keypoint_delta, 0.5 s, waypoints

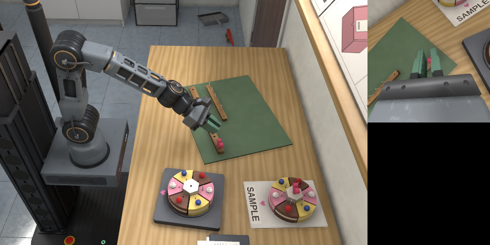R 105 882 834, 79 54 -29, -39 7 -92, 12. Base. Camera 1002, 0 72 70, 100 0 0

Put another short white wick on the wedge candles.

R572517699454544468441540475 B500500500
